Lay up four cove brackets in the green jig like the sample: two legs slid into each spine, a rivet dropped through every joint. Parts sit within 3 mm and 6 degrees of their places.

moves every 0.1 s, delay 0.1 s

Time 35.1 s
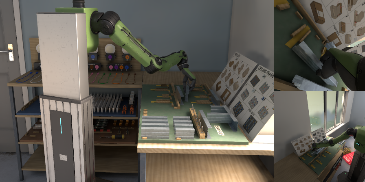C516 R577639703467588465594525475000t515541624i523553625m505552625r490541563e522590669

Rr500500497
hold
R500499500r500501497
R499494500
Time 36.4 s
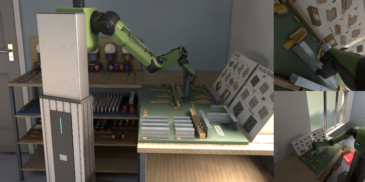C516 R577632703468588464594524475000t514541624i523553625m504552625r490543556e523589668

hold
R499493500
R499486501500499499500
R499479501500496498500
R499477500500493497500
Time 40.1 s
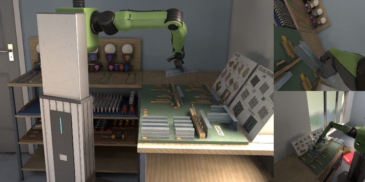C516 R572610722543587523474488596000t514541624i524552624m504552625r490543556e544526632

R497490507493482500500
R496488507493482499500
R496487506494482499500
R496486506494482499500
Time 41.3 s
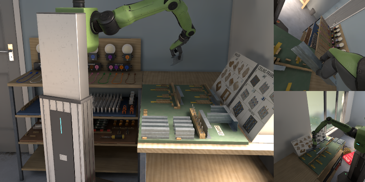C516 R566592730528591531413510548000t514541624i524552624m504552625r490543556e542503659

hold
hold
hold
R497491502500492499500m501488493
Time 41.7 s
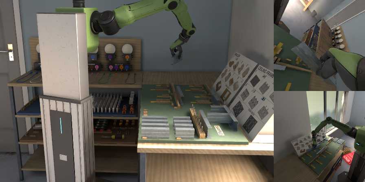C516 R566591730527591531411510545000t514541624i524552624m504552625r490543556e541502660

R494482504499484498500
R493478505499481498500
R493479504499482498500m497490495
R494482502500485499500
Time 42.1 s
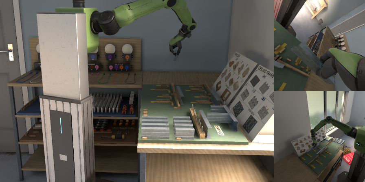C516 R564584731521591536404513524000t515541624i524551624m508552625r490543556e540499663

R496487501500489499500t502524489
R498493501m500488493
R499498500499498500500
hold
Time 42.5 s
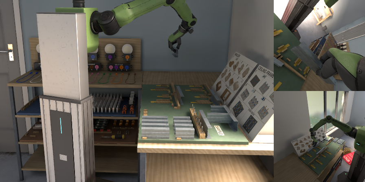C516 R562579732518591538402514511000t514541624i524551624m508552625r490543556e538496667

R499500500500500500500m496490495
hold
B500500501
R500499500t503524489m499488493 B500500506
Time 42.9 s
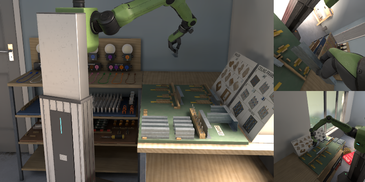C516 R562579732517591538402514511000t514541624i524551624m505552625r490543556e538496667

B500500513
Rm501487492 B500500514
Rm503487492
Rm502487493
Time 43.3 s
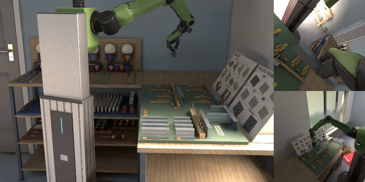C516 R560579737516591539401514508000t515541624i524552624m506551625r490543556e538496670

Rm497491496
Rm498490495
Rm501488493
hold
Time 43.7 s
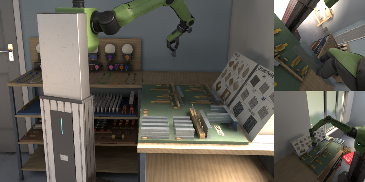C516 R560579736516591539401514508000t514541624i524552624m505552625r490543556e538496671

Rm499489494
Rm497491495
hold
Rm500489494
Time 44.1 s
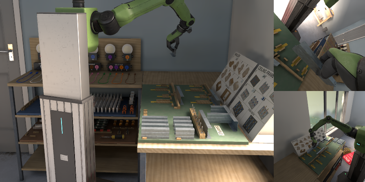C516 R560579736516591539401514508000t515540624i524552624m505552625r490543556e538496671

hold
R499504500e500504500
R500509500t502525489m497491495e500510500
R500515500e500516500
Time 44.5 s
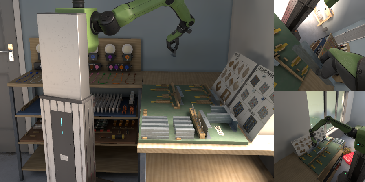C516 R560580736516591539401514508000t515540624i524551624m509551625r490543556e538497671

R500519500e500519500
R500523500m498489494e500521501
R500526500e501523501
R499525501e500523501
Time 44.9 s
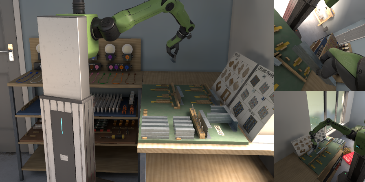C516 R560588736516591539401514508000t515541624i524552624m506552625r490543556e538505671

R499524501m500488493e500522500
R500521501e500522500
R500520501e500522500
R500522501m503488493e500522500
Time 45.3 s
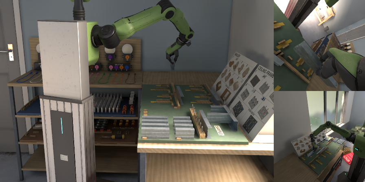C516 R560600736517591538401515508000t514540624i524552624m502551624r490543556e538515671

R500523500e500522500
R500522500m501489494e500522500
R500522500m497492496e500522500
R500522501e500522500
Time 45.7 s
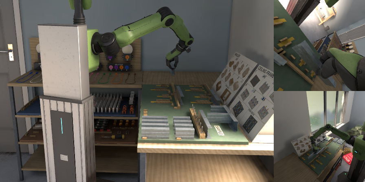C516 R560610736517591538401514508000t515540624i524552624m504551624r490543556e538525671

R500523501m502488494e500522500
R500522501e500522500
R500522500e500522500
R500522500e500522500
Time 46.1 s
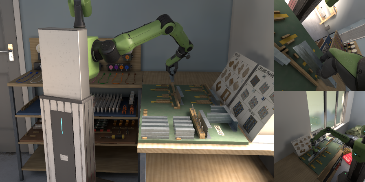C516 R560620736517591538401515508000t515540624i524552624m503550624r490543556e538535671

R500521500e500522500
R500517501e499520499
R500511501e499514500
R499505500
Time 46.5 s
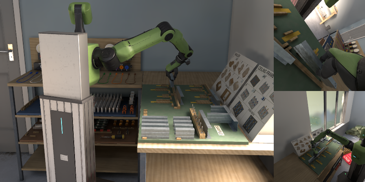C516 R560628736516591539401514508000t515540624i524552624m503550624r490543556e538544671

hold
hold
Rt502526488
hold
hold
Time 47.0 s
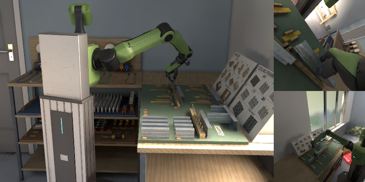C516 R560629736516591539401514508000t515540624i524552624m503550624r490543556e538546671

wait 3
R497506500502499499500
R495513500504497498500
R496514500503498498500
R498511500501499498500
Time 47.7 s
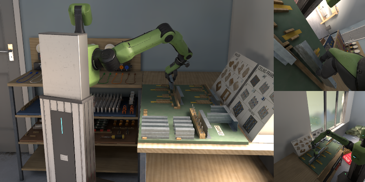C516 R559631737516590540401515507000t514540624i524552624m503550624r490543556e538547670

R501509500500500498500
R502507500500500498500
R502507500t501526488i496489495
R500508500500500498500
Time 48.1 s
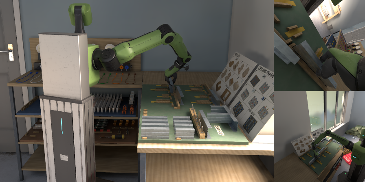C516 R559636737519589542402518506000t514540624i524552624m503550624r490543556e539548670

R499508500
R499506500500500499500i498490496
R499504500
hold
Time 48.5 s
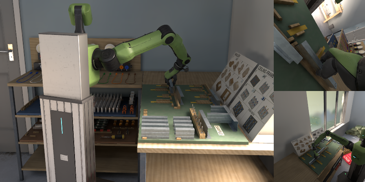C516 R559639737521588542402520506000t513540624i522552624m503550624r490543556e539549671

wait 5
R500500500500500500500
hold
Rt501526488i499491496
hold
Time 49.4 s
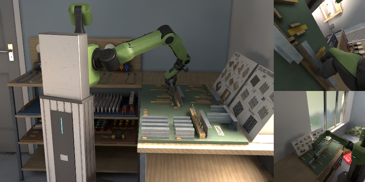C516 R559639736521588543402520506000t513540624i521552625m503550624r490543556e539549671

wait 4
Rt500519492i500493497m502491495
Rt500506498i500498499m501498499
R499500500t500499500i500501500m500501500
Rt500498500i500502500m499502500
R499500500t500497500i500504500m499504500
R498500500t500497499i499505500m499505500
R498499500500500500500t501487500i500514501m500514501r500498504
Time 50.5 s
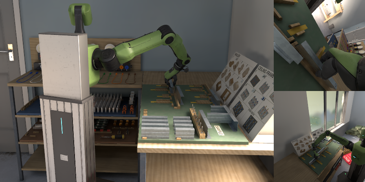C516 R559639736521588543402520506002t513537624i522554624m503553624r490543556e539549671

R498499500t501483499i501514501m501516501r500499505
R498499500t501488500i502511501r500499505
R498499500500500500500t501496500m503506500r500499506
R497499500i501502500
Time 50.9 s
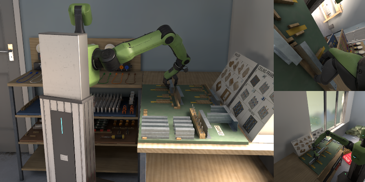C516 R558639737520588543402520506032t514522624i523569625m503569625r490542560e539549671

R497499500500500501500m502501500r500499504
R498498500
R499497500
R499493500500500502500
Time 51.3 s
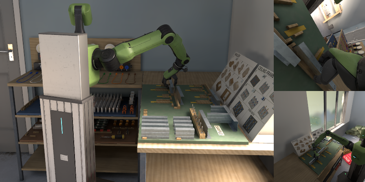C516 R557639737520588543402519506034t515522624i524571625m506571625r490541565e539548670

R500487500
R501478500500500503500
R501472498499499505500
R504478488499497508500
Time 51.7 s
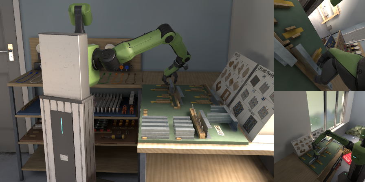C516 R557633737517589543401516506034t515522624i524571625m506571625r490541566e538547669

R508488477500496510500
R511497467500495512500
R512503461501494513500
R510505459502494513500
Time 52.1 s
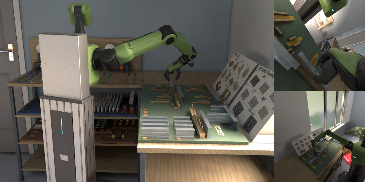C516 R560627728501590543400502500034t515522624i524571625m506571625r490541566e540550664

R508504458503494513500
R507503455503494513500
R507502454503495513500
R505501454504496513500
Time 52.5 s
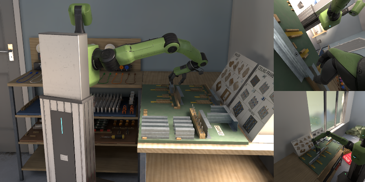C516 R562628710480586547402482491034t515522624i524571625m506571625r490541566e544560656

R503501455505496512500
R502500463504497510500
R501499473503498507500
R500499487
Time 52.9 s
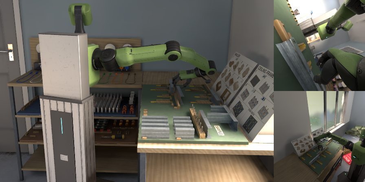C516 R564628691463578551407466484034t515522624i524571625m506571625r490541566e546569648

hold
R499500500
hold
hold
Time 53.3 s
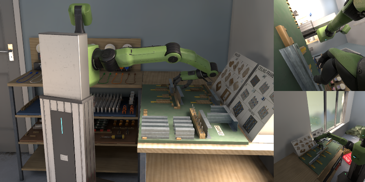C516 R563628688460576552408464483034t515522624i524571625m506571625r490541566e546570646

B500500506
B500500517
B500500531
R499500502 B500500542
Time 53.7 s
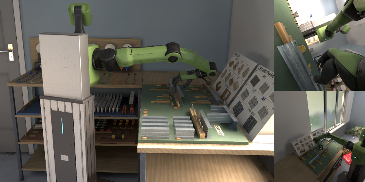C516 R562628692459576550409464480034t515522624i524571625m506571625r490541566e546570649

B500500552
B500500560
R499499501 B500500568
B500500573
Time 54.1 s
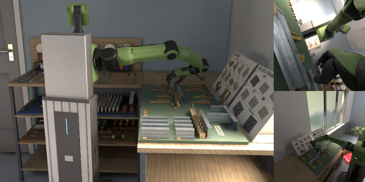C516 R554628716451576543413464465034t515522624i524571625m506571625r490541566e545570668

R498500501 B500500576
B500500577
R499500500500500500500 B500500577
B500500575
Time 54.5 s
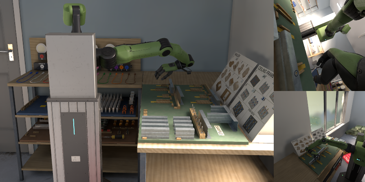C516 R536628746442576530424464446034t515522624i524571625m506571625r490541566e539570697

B500500570
B500500564
R501499499 B500500555
B500500545
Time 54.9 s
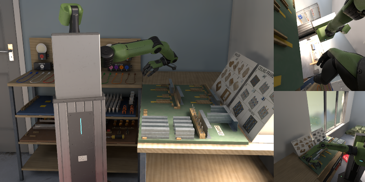C516 R515628769437576518436464432034t515522624i524571625m506571625r490541566e527570723

R501500499 B500500534
B500500523
B500500510
R501500499 B500500497
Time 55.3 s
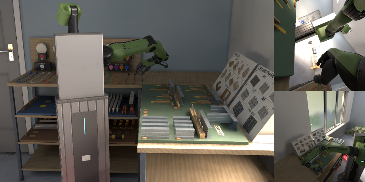C516 R505628777436576512443464427034t515522624i524571625m506571625r490541566e519570734

B501500485
B503500474
R501500500 B504500463
R501500500 B504500453
